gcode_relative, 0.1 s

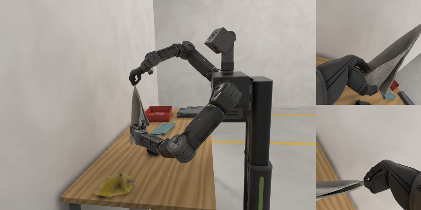R 583 -84 501, 24 -39 -89, 97 18 18, 0, tips 13 38 102, 18 48 105, 3 46 104, -11 44 103, -23 45 92. L 549 -17 254, -21 -97 -8, -98 21 1, 44, tips 12 -11 104, 18 -67 105, 4 -68 105, -11 -68 102, -23 -70 92. Base. Camera 168 1248 676, 20 -95 -22, -98 -19 -6

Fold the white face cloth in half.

T2 G91 G1 X0.0 Y0.0 Z0.0 A0.0 B0.0 C0.0 S43.6
